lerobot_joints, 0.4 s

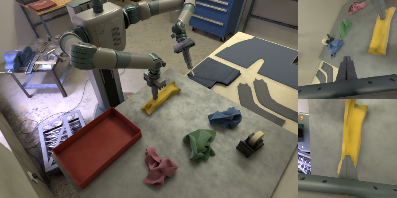R joints 111 17 -120 103 -74 64 -12, 571 -48 58, 0 0 -100, 100 -3 0, 0. L joints 101 66 -107 135 -140 44 20, 614 219 154, 72 -40 -57, -69 -45 -56, 2. Torso joints 658. Base. Camera 1131 -593 887, -51 45 -73, 70 71 -5
{"right_j1.pos": 110.9, "right_j2.pos": 17.5, "right_j3.pos": -119.6, "right_j4.pos": 103.2, "right_j5.pos": -74.3, "right_j6.pos": 63.9, "right_j7.pos": -11.6, "right_grip.pos": 0, "left_j1.pos": 100.9, "left_j2.pos": 66.1, "left_j3.pos": -107.1, "left_j4.pos": 134.8, "left_j5.pos": -140.0, "left_j6.pos": 44.4, "left_j7.pos": 19.8, "left_grip.pos": 1, "t1.pos": 658.3, "forward.pos": 0.0, "left.pos": 0.0, "turn_left.pos": 0.0}

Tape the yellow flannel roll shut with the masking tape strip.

{"right_j1.pos": 110.8, "right_j2.pos": 17.5, "right_j3.pos": -119.7, "right_j4.pos": 103.2, "right_j5.pos": -74.4, "right_j6.pos": 63.8, "right_j7.pos": -11.6, "right_grip.pos": 0, "left_j1.pos": 97.7, "left_j2.pos": 61.6, "left_j3.pos": -108.9, "left_j4.pos": 137.8, "left_j5.pos": -151.6, "left_j6.pos": 43.5, "left_j7.pos": 17.4, "left_grip.pos": 0, "t1.pos": 659.3, "forward.pos": -0.2, "left.pos": 0.0, "turn_left.pos": 0.0}
